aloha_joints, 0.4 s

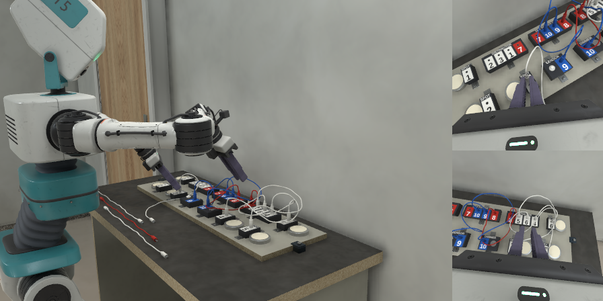R joints 92 55 -90 116 59 -75 65, 554 -234 181, 58 -1 -82, 0 -100 2, 18. L joints 83 51 -103 119 45 -55 62, 514 145 67, 54 -22 -81, -38 -92 -1, 10. Torso joints 357. Base. Camera -234 -1322 554, 55 81 -21, 82 -56 -3
[1.452, 0.884, -1.798, 2.079, 0.782, -0.966, 1.074, 0.08, 1.605, 0.963, -1.576, 2.032, 1.038, -1.312, 1.139, 0.14, 0.357, 0.000, 0.000, 0.000]

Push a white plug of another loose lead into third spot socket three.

[1.402, 0.876, -1.814, 2.052, 0.735, -0.938, 1.087, 0.00, 1.604, 0.958, -1.578, 2.023, 1.040, -1.310, 1.135, 0.14, 0.356, 0.000, 0.000, 0.000]
